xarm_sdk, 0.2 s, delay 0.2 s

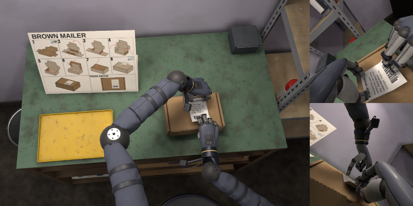R 505 -21 97, 77 -4 -64, 64 -4 77, 0, tips 14 39 123, 24 51 125, 6 52 125, -10 42 59, -22 41 53. L 597 -21 95, -1 1 -100, -12 99 1, 35, tips 15 -21 124, 24 -72 125, 6 -72 125, -10 -40 66, -21 -39 59. Base. Camera 145 201 1266, 36 -3 -93, -8 -100 0
right.set_servo_cartesian([505.2, -21.3, 96.6, 129.7, -0.2, 86.9])
right.set_gripper_position(0)
right.move_thumb(14.1, 38.8, 123.4)
right.move_index(23.8, 51.0, 124.8)
right.move_middle(6.3, 52.4, 124.8)
right.move_ring(-10.3, 41.6, 59.2)
right.move_little(-21.7, 40.8, 53.4)
left.set_servo_cartesian([597.3, -20.9, 95.1, 179.2, -0.2, -172.9])
left.set_gripper_position(314)
left.move_thumb(14.9, -21.5, 124.3)
left.move_index(23.7, -72.2, 125.0)
left.move_middle(6.2, -71.7, 125.3)
left.move_ring(-9.9, -40.3, 65.9)
left.move_little(-20.9, -39.4, 59.5)
base.move(0.0, 0.0, 0.0)

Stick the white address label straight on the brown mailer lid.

right.set_servo_cartesian([504.5, -20.0, 97.1, 129.6, -0.2, 86.9])
right.move_thumb(14.0, 41.6, 122.6)
right.move_index(23.3, 48.9, 124.3)
right.move_middle(5.8, 51.5, 123.7)
right.move_ring(-10.5, 41.9, 59.2)
right.move_little(-20.9, 39.9, 54.0)
left.set_servo_cartesian([597.3, -19.6, 81.6, 179.7, -0.3, -172.9])
left.set_gripper_position(317)
left.move_thumb(15.0, -21.3, 124.3)
left.move_index(23.7, -72.6, 125.3)
left.move_middle(6.2, -72.4, 125.0)
left.move_ring(-9.9, -40.3, 66.4)
left.move_little(-20.6, -39.4, 59.5)
base.move(-0.1, 0.0, 0.0)
